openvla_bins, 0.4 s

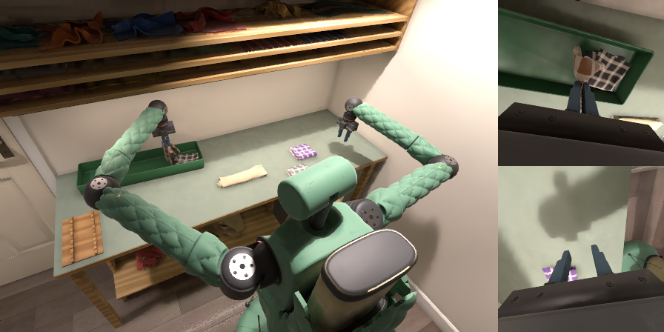R 541 -166 1563, -4 74 67, 52 59 -62, 39. L -429 -116 1417, 0 73 69, 93 -26 27, 4. Base. Camera 1045, 4 -74 -68

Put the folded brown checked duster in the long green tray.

128 128 128 128 128 128 90 119 141 135 137 140 115 16 128 128 128
